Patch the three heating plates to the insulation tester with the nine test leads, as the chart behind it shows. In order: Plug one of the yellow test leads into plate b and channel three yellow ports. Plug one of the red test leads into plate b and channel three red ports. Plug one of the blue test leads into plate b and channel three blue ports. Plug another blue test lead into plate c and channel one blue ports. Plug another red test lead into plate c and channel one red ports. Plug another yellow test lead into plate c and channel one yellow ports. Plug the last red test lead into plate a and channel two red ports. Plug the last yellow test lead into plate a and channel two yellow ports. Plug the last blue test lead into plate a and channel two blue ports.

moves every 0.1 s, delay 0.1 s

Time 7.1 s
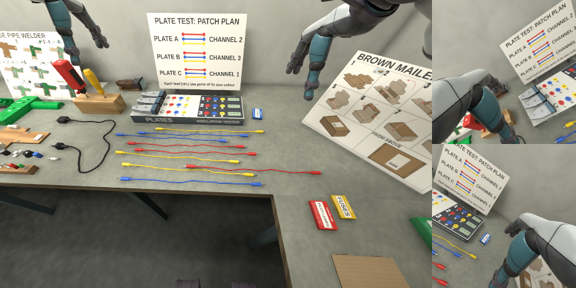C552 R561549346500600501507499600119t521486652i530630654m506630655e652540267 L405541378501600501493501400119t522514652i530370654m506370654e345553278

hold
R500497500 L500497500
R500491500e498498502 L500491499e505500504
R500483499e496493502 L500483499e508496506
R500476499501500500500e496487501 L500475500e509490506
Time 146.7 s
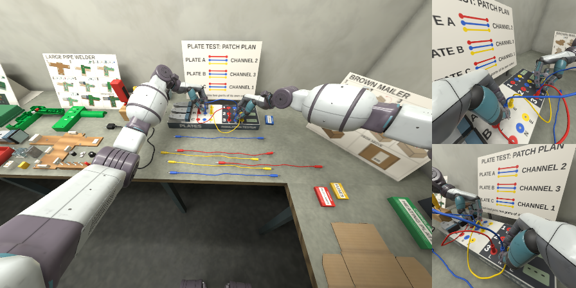C552 R531623398441580491482497598000t521545652i525571655m509556578e637557288 L487623414546579460436498423000t523456653i524430655m509445579e418605311

L500504500
hold
hold
hold
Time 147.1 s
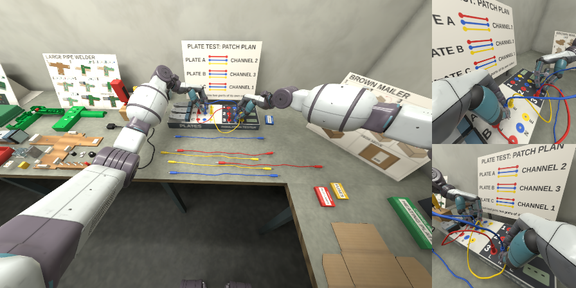C552 R531623398441580491482497598000t521545652i525571655m509556578e637557288 L487623414546579460436498423000t523456653i524430655m509445579e418605311

hold
R500504501 L499506501
R500507501 L499509501
hold
hold
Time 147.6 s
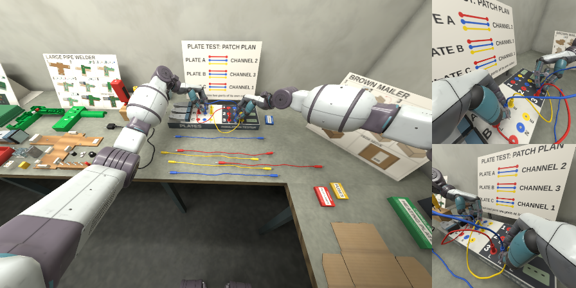C552 R531624398441580491482497598000t521545652i525571655m509556578e637558289 L487624415546579460436498423000t523456653i525430655m509445579e419605311

L500506501
hold
hold
hold
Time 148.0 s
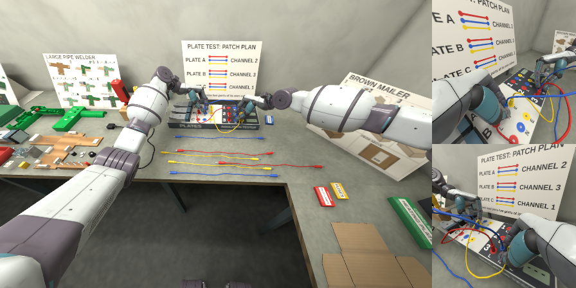C552 R531624398441580491482497598000t521545652i525571655m509556578e637558289 L487624414546579460436498423000t523456653i525430655m509445579e419605311

L499503500
R499501501 L499502500
L500502501
L500502501
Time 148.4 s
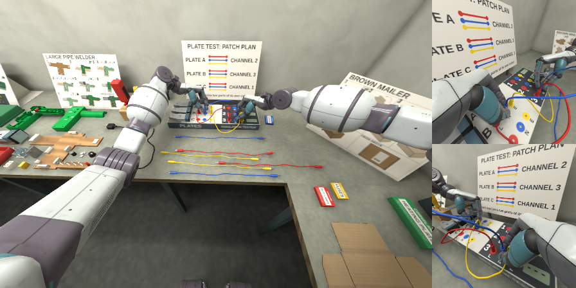C552 R531624398441580491482497598000t521545652i525571655m509556578e637558288 L487624414546579460436498423000t523456653i525430655m509445579e419605311

hold
hold
Rt503521493i503479492 Lt501478492i504522491m500499500
Rt503523492i503478491 Lt501476491i504524490
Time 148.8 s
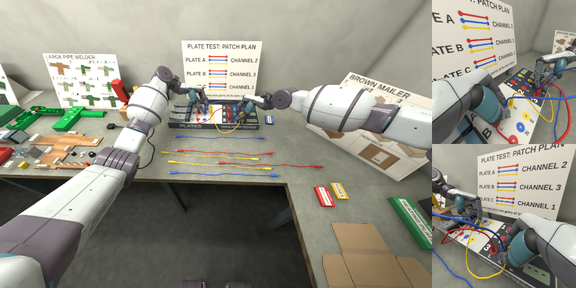C552 R531624398441580491482497598000t521545652i525570655m509556578e637558288 L487624414546579460436498423000t523456653i525430655m509445579e419605311

hold
Ri503478491
L499502501
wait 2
R501506501 L499506501
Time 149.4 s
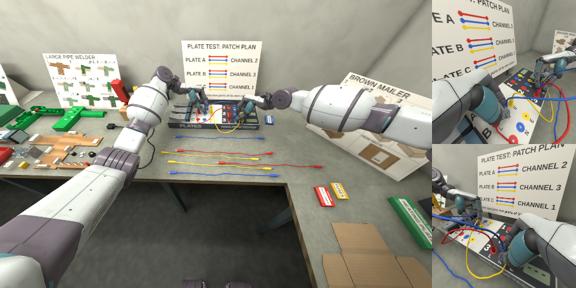C552 R531624398441580491482497598000t520545653i524570654m509556578e637558288 L487624414546579460436498423000t522456653i524430655m509444579e419605311

R501510501 L499510501
R501513500 L499513501
R500516501 L499516502
L499516502
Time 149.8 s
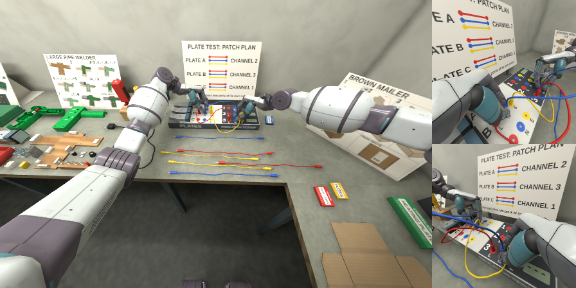C552 R531625399441580492482497598000t521545653i524570654m509556578e637559289 L487625415546579460436498423000t523455653i525430655m509444579e419606311

R500514501
hold
hold
hold
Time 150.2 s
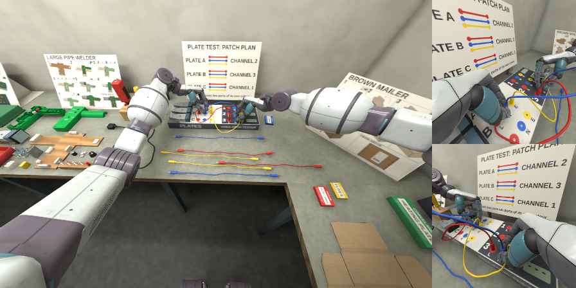C552 R531626399441580492482497598000t522545653i524570654m509556578e636560289 L487626415546579460437498423000t523455653i525430655m509444579e419606311

hold
hold
R500505501e501496500 L500505501
R500500501 L499500501
R500499502 L499500501
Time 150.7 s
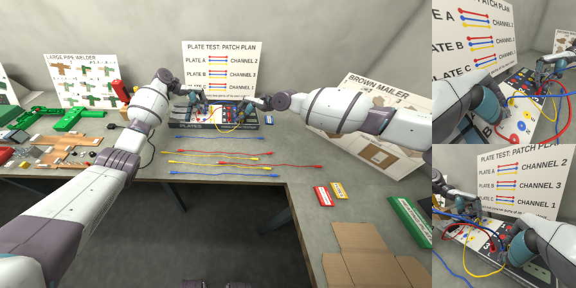C552 R531626398441580491482497598000t521545653i524570654m509556578e637558289 L487625414546579460436498423000t523455653i525430655m509444579e419606311

L499500501
hold
hold
hold
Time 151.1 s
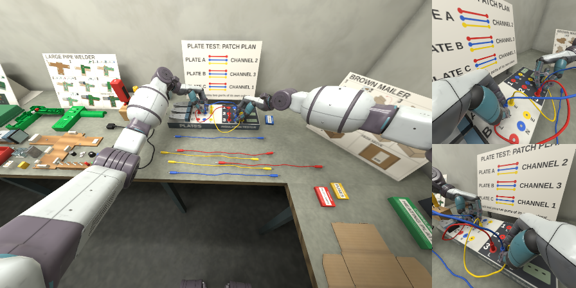C552 R531626398441580491482498598000t521545653i524570654m509556578e637558288 L487625414546579460436497423000t522455653i525430655m509444579e419606310

Lt501483494i502517493m500500502
Lt500496498i500503498m500501504
Lt499505500i499494500m500501512
Lt499506500i499493500m500501507
Lt498506501i499493501
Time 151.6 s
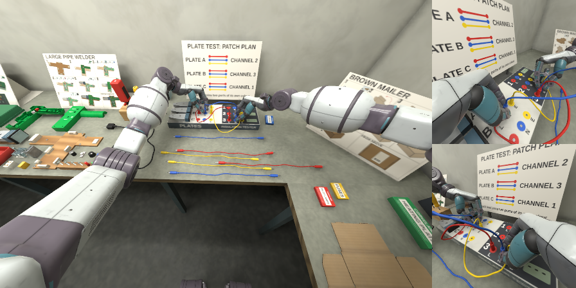C552 R531626398441581491482498598000t521545653i524570654m509556578e637558289 L487625414546579460436498423004t524459653i524424655m509445589e419605310

Lt497505501i500497500m500500503
Lt497504501
Lt496503500
Lm499500502
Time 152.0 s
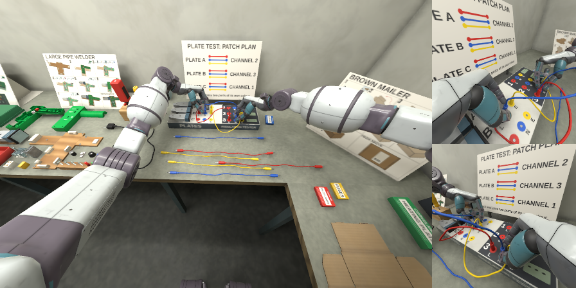C552 R531626398441580491482498598000t521545653i524570654m509556578e637558289 L487625414546579460436497423008t523462653i524422655m509446591e419605311

Lt496502500
Lt496502500m500500501
L499502500
L499501498t496501500
L499501498
hold
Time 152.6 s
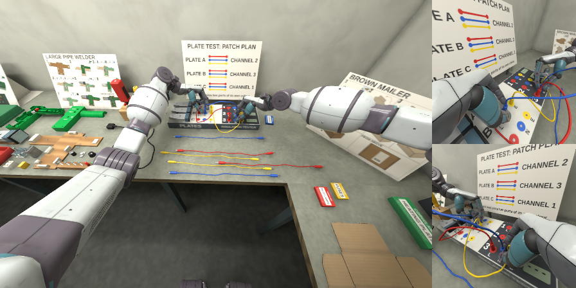C552 R531626398441580491482498598000t521545653i524570654m509556578e637558288 L487624414546579460436497423008t521462653i524422655m509446593e418606310

Lt497501500
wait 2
Lt500497500i500502500
Lt501495500i500503500
Li500504500
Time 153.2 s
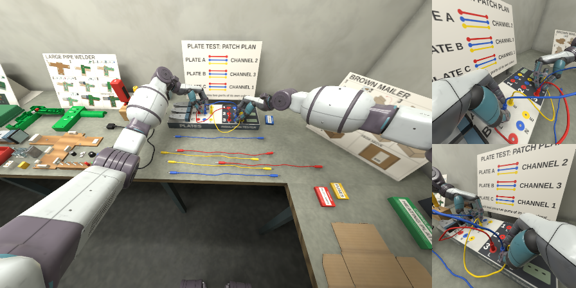C552 R531626398441580491482498598000t521545653i524570654m509556578e637558289 L487624414546579459436498423004t522459653i524423655m509446593e418606310

Lt499496500i500504500
Lt498496500i500504500
Lt498496500i500499500
Lt499497499i501504499
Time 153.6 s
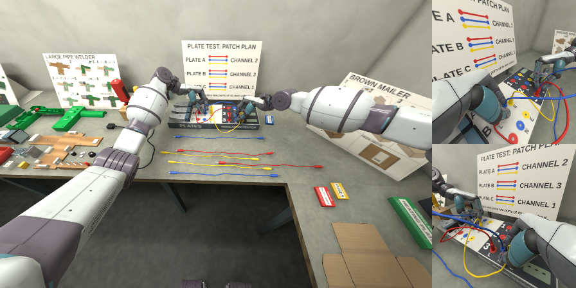C552 R531626398441581491482498598000t520545653i524570654m509556578e637558289 L487624414546579460436498423000t523456654i524426655m509446593e418606310

Lt499487496i502514496m500500497
Lt501479492i504523492m500501496
Lt501476491i504524491m500500496
Lm500500496
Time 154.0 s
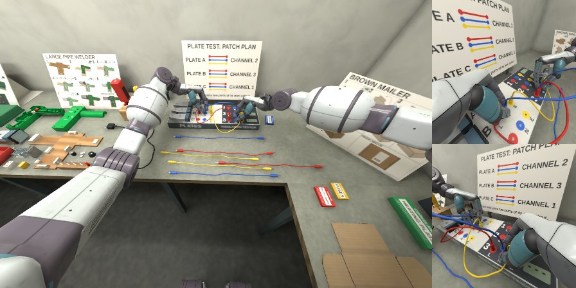C552 R531626398441580491482498598000t520545653i524570654m509556578e637558288 L487624413546579460436498423000t523454653i524428655m509446588e418606310

Li504524491m500500496
Lm500500496
Li504524490m500500496
hold
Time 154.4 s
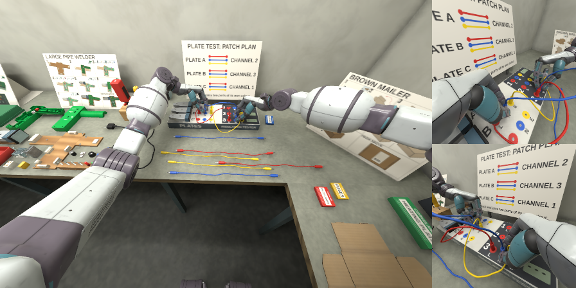C552 R531626398441580491482498598000t521545653i524570654m509556578e637558288 L487624414546579460436498423000t523454653i524428655m509446583e418606310

Lt501475490m500500496
R500498501 L500499500
R500497501 L500498500
L500498500m500499498
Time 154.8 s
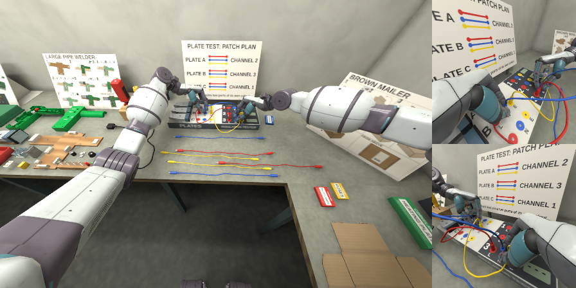C552 R531626398441581491482498598000t520544653i524570654m509556578e637558288 L487624413546579460436498423000t523454653i524428655m509446580e418606309

R500497500 L500498500
hold
hold
hold
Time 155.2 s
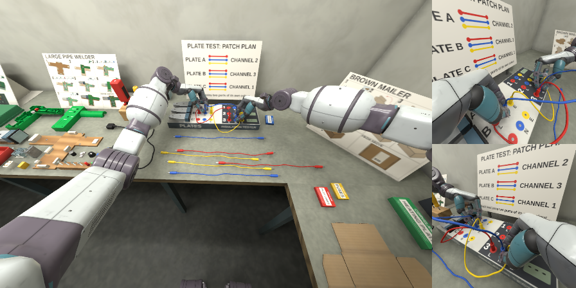C552 R531625397441581491482498598000t520544653i524570654m509556578e637557288 L487624413546579460436498423000t522454653i524428655m509445579e418606309

hold
Rt504522493i504480492m500499501 Lt501478492i504522492m500500501
Rt503511496i502491496m500498504 Lt500490496i502511496m500501506
Rt502499500i500503500m500500508 Lt499503499i500499499m500501512
Rt501494500i498507500m500500508 Lt499507500i499494500m500500508
Rt501494501i498508501m500500507 Lt499507500i499494500m500500503
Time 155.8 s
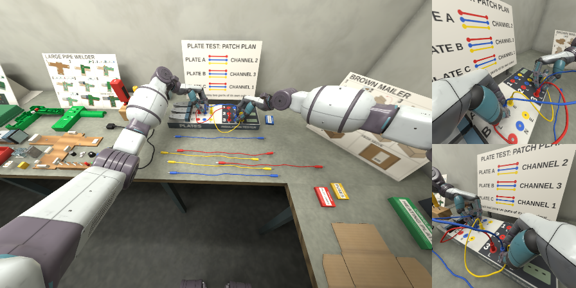C552 R531625398441580491482497598001t520543653i525572654m509555584e637557288 L487624413546579460436498423000t522457653i524427654m509446588e418606310

Rt501495500m500500504 Lt499506501m500500503
R500502500t501498500i500502500m500500503 Lt499505500m500501504
Ri500499500m500500503 Lm500500503
R500494500t500501500 L500494500t499503500i500501500m500500502
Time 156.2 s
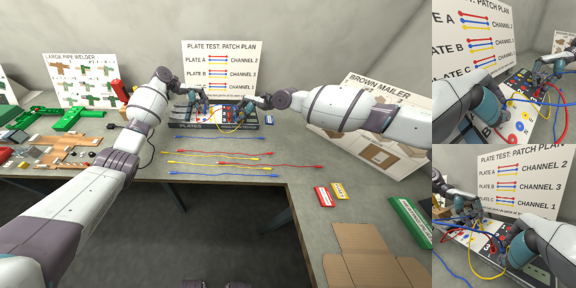C552 R531625398441580491482497598009t522538653i523579655m509555590e637557288 L487624413546579460436498423008t522462653i523422655m509446592e418606310

R500483500m500500502 L500482500
R500470500 L499469500t498501501
R500462500e505480499 L499460500t500498500
R501456500 L499455499
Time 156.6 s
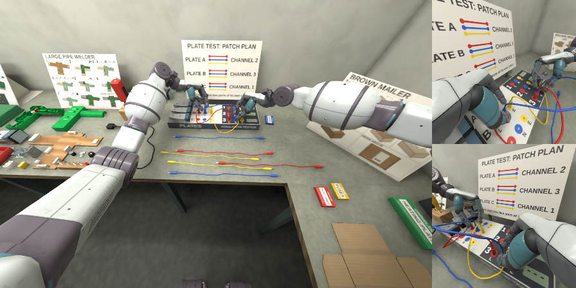C552 R531615398441580491482497598007t522538653i523578655m509555592e638553288 L487613413546579460436498423009t521464653i523423655m509446593e417603312

R501453499 L498452498500499501500t501498500
R506456495500501497500 L492456494502496504500e484488502
R513461489501503493500 L484466487503493507500t500499500
R518470484502504491500 L480476484504492508500
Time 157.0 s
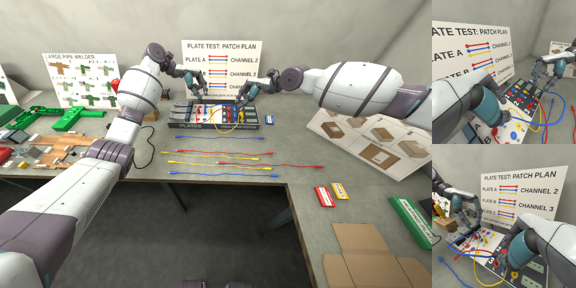C552 R534598396444583493484497599007t522538653i523578655m509555592e641543285 L484596411544582464441497420007t521462653i523423655m509446593e411598312

R518480483502503491500 L482485485504493507500
R514490488501502493500e508485491 L489492491503496505500
L495498497
hold
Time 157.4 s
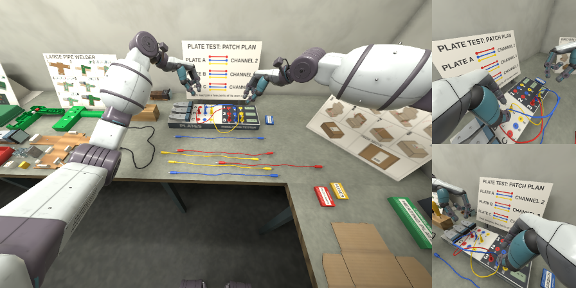C552 R540592391452588497487497599007t522538653i523578655m509555592e646537281 L478592407540587471447497416007t521462653i523423655m509446593e405599310

L499500502499500500500
L500500500
hold
hold
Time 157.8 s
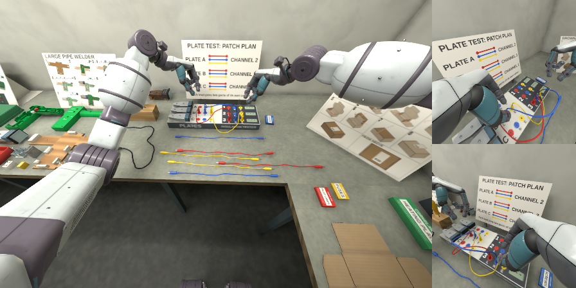C552 R539592391452588496487497599007t522538653i523578655m509555592e646537280 L478592407540587470447496416007t521462653i523423655m509446593e405599310

hold
Lt500501501i500497501
Lt500512503i499484503
Lt499530502i498470502
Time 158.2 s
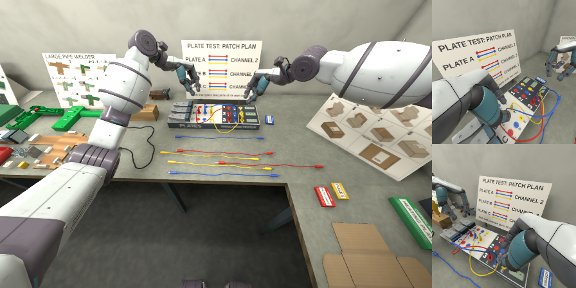C552 R539592391452588496487497599007t522538653i523578655m509555592e645537281 L478592407540587470447496416009t521463654i523420655m509446593e405599310

Lt500539500i498459498
Lt500538496i499465495
Lt501524496
hold
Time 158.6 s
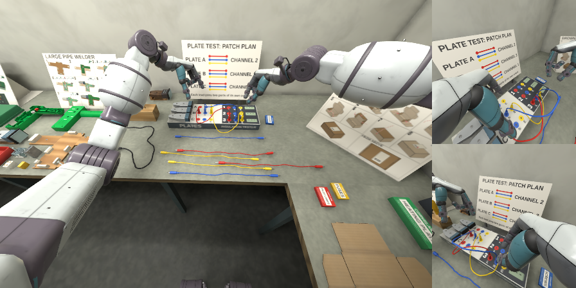C552 R539592391452588496487497599007t522538653i523578655m509555592e645537281 L478592407540587470447496416080t521510653i521373653m509446593e405599310

hold
hold
hold
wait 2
R504501495500500498500t500498500i500502500 L494500494501498501500t500494501i500508502
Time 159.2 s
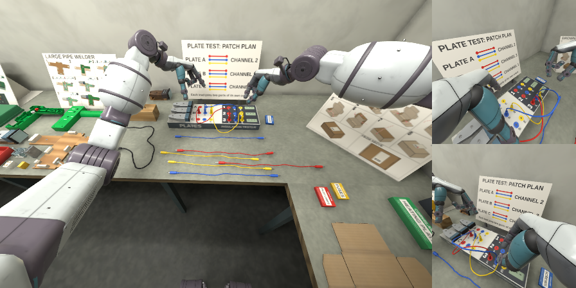C552 R540592391452588496487497599007t522538653i523578655m509555592e645537281 L478592407540587470447496416084t521513652i521371653m509446593e405599310

R508502490500500497500t499495500i499505500 L489500488502497503500t500490501i500512502
R511503485500500495500 L483499482503495505500t500489501i500513501
R511504482500499494500t500497500 L482498478503495506500t500489500i500511500
R514505480500499493500 L479499476503494506500t500490500i500510500
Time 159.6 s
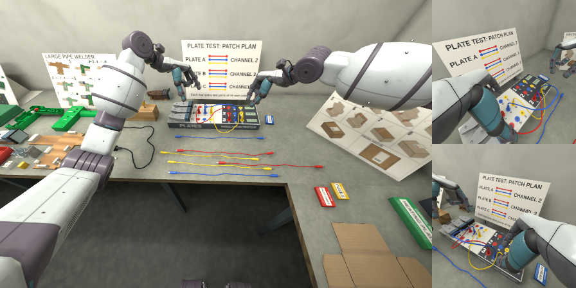C552 R543593386458591496487498599014t521534653i523582655m509555593e648536277 L472592402537590476452496412064t522500653i521387655m509446593e398602305

R515506479500500493500 L479500476503494506500t500489500i500510499
R515506479501500493500 L478500476503494507500t500491499i501510493
R515506479500499493500e510495485 L479501476503494507500t500490494i501510488
R515506479500499493500e509494486 L480504476503493507500t501489485i502509484
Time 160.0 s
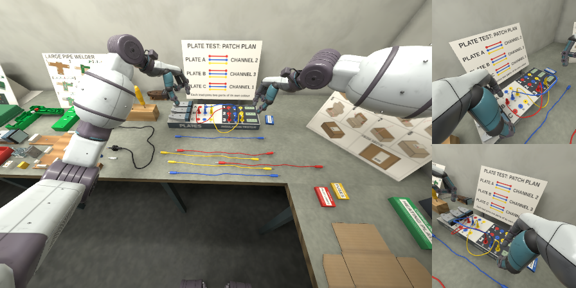C552 R550596376468595497486499599014t521534653i523582655m509555593e652535270 L462592391530594485462498408040t522485650i523403645m509446593e387604296

R516506479500500493500e509495485 L481509477503493507500t502490482i502509488
R515507479500500493500 L483515480503493508500t502493487i502509494
R516505479500499493500 L485517483503493508500t501493494i502509498
R515508479500499492500 L489525486503493508500t500492498i501506499
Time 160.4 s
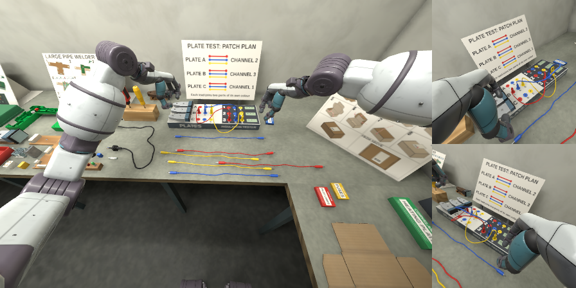C552 R556599369476597497486499599014t521534653i523582655m509555593e656534264 L456598385522597492471499404025t524475634i525414636m509446593e379607287

R516506479500499492500 L491528489503493508500t500491499i501506499
R515506479500500493500 L494531491503494507500i500504500
R516506479500500493500 L495531493503494507500t500498500
R515507479500499493500 L496531493503494507500t500499500
